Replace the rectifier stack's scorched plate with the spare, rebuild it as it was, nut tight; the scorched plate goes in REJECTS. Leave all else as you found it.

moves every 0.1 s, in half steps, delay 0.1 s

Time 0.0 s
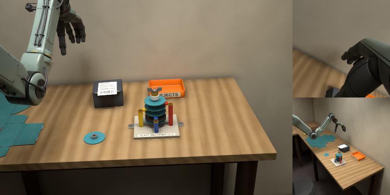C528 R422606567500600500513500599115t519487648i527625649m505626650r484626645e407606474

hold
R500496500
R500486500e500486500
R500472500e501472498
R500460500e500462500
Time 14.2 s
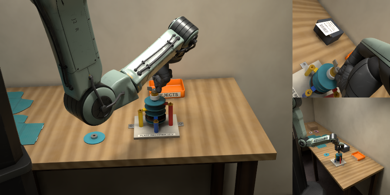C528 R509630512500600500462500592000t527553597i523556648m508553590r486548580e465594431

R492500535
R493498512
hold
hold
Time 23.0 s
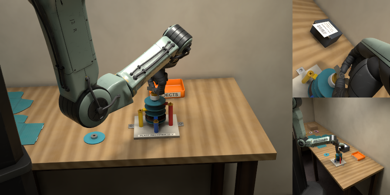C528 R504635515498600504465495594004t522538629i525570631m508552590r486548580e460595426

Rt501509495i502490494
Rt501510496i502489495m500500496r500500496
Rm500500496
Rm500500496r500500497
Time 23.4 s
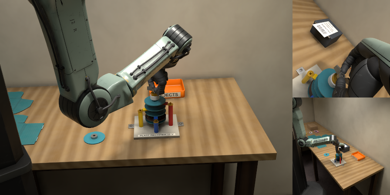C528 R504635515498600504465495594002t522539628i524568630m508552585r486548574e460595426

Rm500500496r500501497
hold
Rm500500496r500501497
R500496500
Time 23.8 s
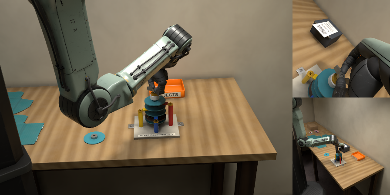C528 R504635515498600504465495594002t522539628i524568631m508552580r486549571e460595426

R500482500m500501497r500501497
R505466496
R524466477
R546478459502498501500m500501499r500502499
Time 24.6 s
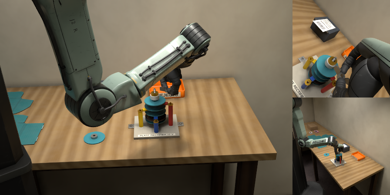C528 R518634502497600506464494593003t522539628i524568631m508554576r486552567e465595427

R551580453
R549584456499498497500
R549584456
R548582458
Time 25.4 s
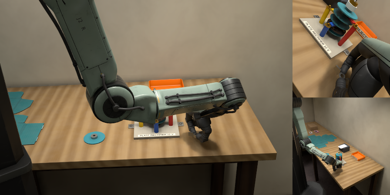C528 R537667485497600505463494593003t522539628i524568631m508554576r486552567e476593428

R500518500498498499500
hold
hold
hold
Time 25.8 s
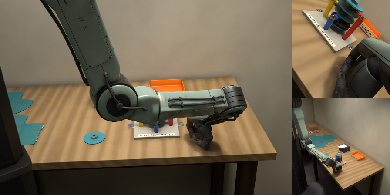C528 R537670484498600505462495592003t522539628i524568631m508554576r486552567e476593429

hold
hold
R498500499
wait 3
Rt501505498i501494497
Rt499500500i500499500
Rt500499500i500501500
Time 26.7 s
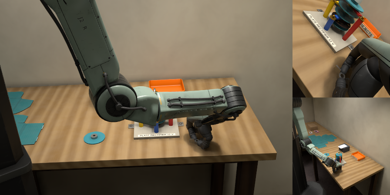C528 R537670484498600505462495592004t522538628i524568631m508554576r486552567e476593429

hold
Rt501499500i500501500
Rt500499500i500501500
Rt500494501i499505500m500500501r500500501
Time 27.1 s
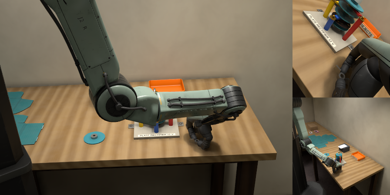C528 R537670484498600505462495592006t522537628i524570631m508554576r486552567e476593429

Rt500493501i499510499m500499506r500498505
Rt500494500i499508499m500498509r500499506
Ri499503500m500498509r500499506
R500488500m500500507r500499506
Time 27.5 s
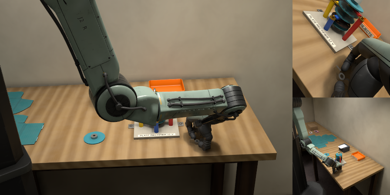C528 R537670484498600505462495592016t522530628i523579630m508552585r486551573e476593429

R500464500i500499500r500498505
R492444507t500495500i499506500r500498505
R478434520501500498500i499507500m500500502
R464430533t500497500
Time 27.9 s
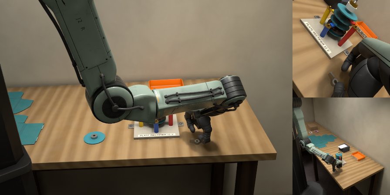C528 R535659486499600505462495592022t522526628i523583631m508552589r486548579e472594428

R455428539501500498500t500501500m500500501
R453424543
R451424544501500498500
R447430546
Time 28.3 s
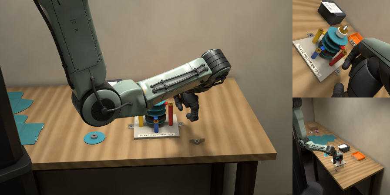C528 R526645494501600505462496592022t522527628i522585631m508552590r486548580e466595427

R443434549501500498500
R440442554501500498500
R436452558501500498500
R437476556502500496500
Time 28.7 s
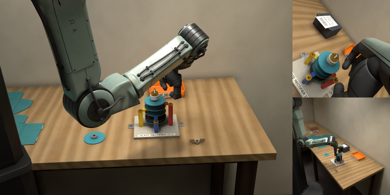C528 R513631506503600505462497592022t522527628i522585631m508552590r486548580e462595426

R446508548
R464532533503500499500
R483546514
R497548501
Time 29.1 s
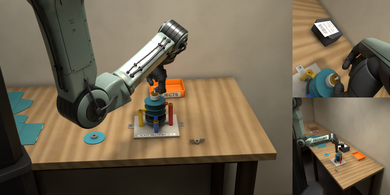C528 R503635515505600505462497592022t522527628i522585631m508552590r486548580e458595425

R501538498
R502524501
R500510500
hold
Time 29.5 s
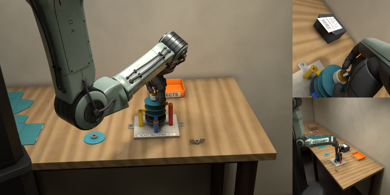C528 R503641515505600506462496592022t522527628i522585631m508552590r486548580e458595424

hold
Rt500503500i500496500
Rt501505500i501495500
Ri501495500
Rt500503500i501495500
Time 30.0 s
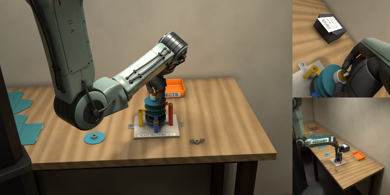C528 R503641515505600506462496592018t522530628i523582631m508552590r486548580e457595424

Rt500497500i501495500
Ri500495500
Rt500501500i500498499
Rt501508498i501494497m500500497r500500497
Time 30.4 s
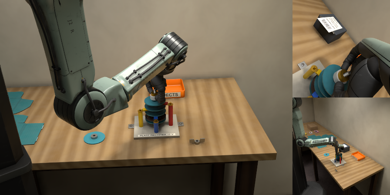C528 R503641515505600506462496592016t522529629i524576631m508552590r486548580e457595424

Rt501513496i502490494m500500496r500500496
Rt501512495i502489494
Rt501513495i502487494m500500496r500500497
Rm500500496r500500497
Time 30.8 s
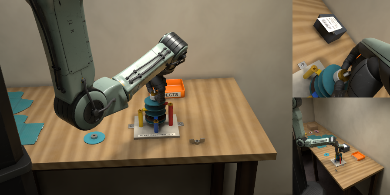C528 R503641515505600506462496592012t523533628i524576630m508552586r486548576e457595424

Rm500500496r500500497
Ri503486494m500500496r500501497
Rm500500496r500501497
R499490502
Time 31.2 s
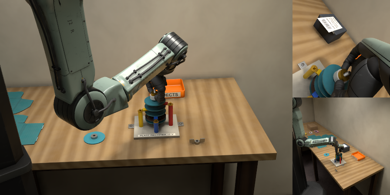C528 R503641515505600506462496592012t523533629i524577631m508552580r486549572e457595424

R499472502m500500497r500501497
R500450500
R502430501m500501498r500501498
R523442508
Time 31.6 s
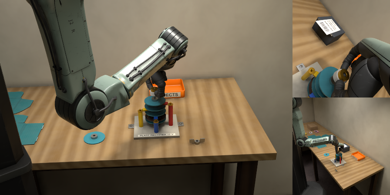C528 R503633515505600506462496592012t523534629i525576631m508553577r486550569e459595425

R561484522m500501499r500502499
R583528528
R583560528
R572578524
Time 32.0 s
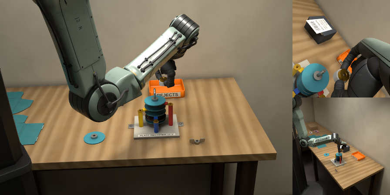C528 R517632519504600506462496592012t523534629i525577631m508554576r486552568e469594434

R560586520
R552588517
R550588516
R547582514
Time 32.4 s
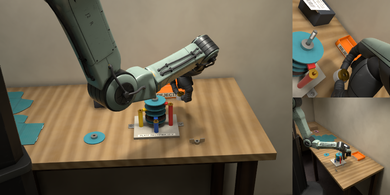C528 R530651524504600506462496592012t523534629i525577631m508554576r486552568e479591441

R537572511
R523558508
R510546503
R501532498
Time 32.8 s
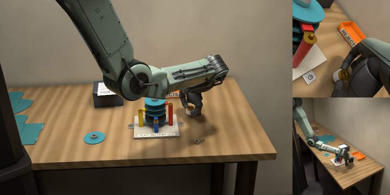C528 R537666526504600506462496592012t523534629i525577631m508554576r486552568e486588446

R498514499
R500504500
hold
hold
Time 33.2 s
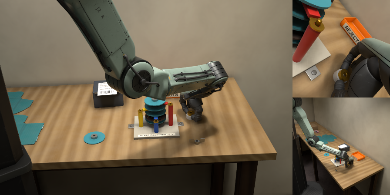C528 R537669526505600506462496592012t523534629i525577631m508554576r486552568e486587446

Rt501507497i501491496
Rt500501500i500498500
R500502500t500499500i500501500
hold
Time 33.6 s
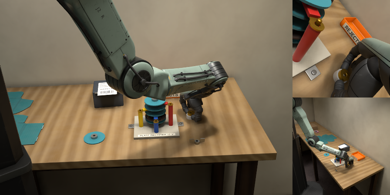C528 R537669526505600506462496592013t523533629i524578631m508554576r486552568e486587446

Rt500499500i500501500
Rt500498500
Rt500495501i500504500
Rt500493500i499508499m500499506r500498505
Rt499495499i498506499m500500507r500499506
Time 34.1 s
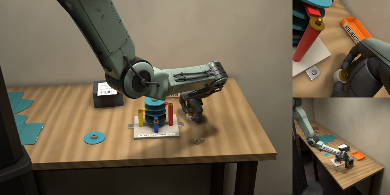C528 R537670526505600506462496592021t523528630i524582631m508553577r486552569e486587446

Rt499500499m500500507r500499506
R500490500i499499500m500500507r500499506
R500464500i500499500m500499506r500498505
R492440498t500502500i500497500m500499505r500498505
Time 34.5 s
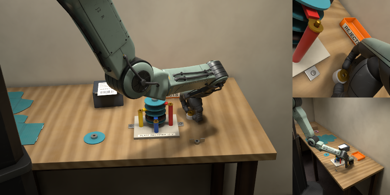C528 R537666526505600506462496592022t522527629i523585631m508553587r486549577e485588445

R475426491t500501500i500499500
R459422484498500504500t501505499i501495498m500500499r501500500
R446416482500500504500t500501500i500498500m500500501r500500501
R442414481500500504500t500502500i500498500m500501500r501500500
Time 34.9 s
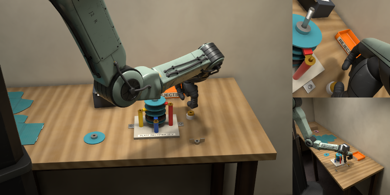C528 R531651524504600506462496593017t522530628i523581629m508552588r487549579e479591441

R436418479499498506500t501506498i501493498m500500498r500500498
R431424476499498506500t500501500i500501500m500500501r499500500
R423434474499500506500m500500501r499500501
R422458475498500508500
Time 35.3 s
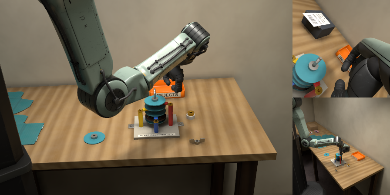C528 R514631518501600506462495593014t522533628i523580630m508552589r486548579e467594432

R435502478
R453538486500498504500
R479558493
R496558498
